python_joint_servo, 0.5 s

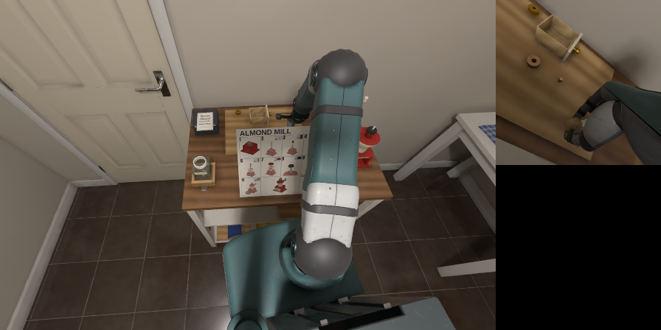R joints 18 51 96 16 0, 590 -155 926, -32 10 -94, 90 -29 -34, 8, tips 15 31 124, 16 64 125, 7 44 65. Torso joints 766. Base. Head -12 58. Camera 7 159 1702, 51 -11 -85, -20 -98 0
arm.servo_j([0.312, 0.885, 1.668, 0.285, 0.001])
arm.gripper.move(0.008)
arm.move_thumb(0.015, 0.031, 0.124)
arm.move_index(0.016, 0.064, 0.125)
arm.move_middle(0.007, 0.044, 0.065)
torso.move(0.766)
base.move(0.000, 0.000, 0.000)
head.move(-0.202, 1.019)

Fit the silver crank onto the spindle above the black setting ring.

arm.servo_j([0.416, 0.721, 1.614, 0.509, 0.004])
arm.gripper.move(0.000)
arm.move_thumb(0.017, 0.051, 0.116)
arm.move_index(0.019, 0.042, 0.117)
arm.move_middle(0.007, 0.045, 0.063)
head.move(-0.200, 1.020)
